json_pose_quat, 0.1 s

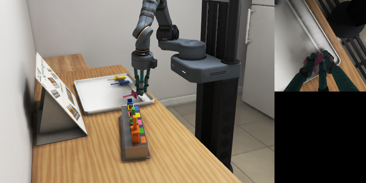R 377 88 56, 0 -17 -99, -98 -18 3, 26. Base. Camera 771 1317 568, -27 -89 -37, -95 30 -4
{"arm": {"position": [0.377, 0.088, 0.056], "rotation": [0.066, 0.766, -0.637, 0.054], "gripper": 0.026}, "base": [0.000, 0.000, 0.000]}

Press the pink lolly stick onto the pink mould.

{"arm": {"position": [0.380, 0.097, 0.077], "rotation": [0.114, 0.797, -0.586, 0.094], "gripper": 0.000}}
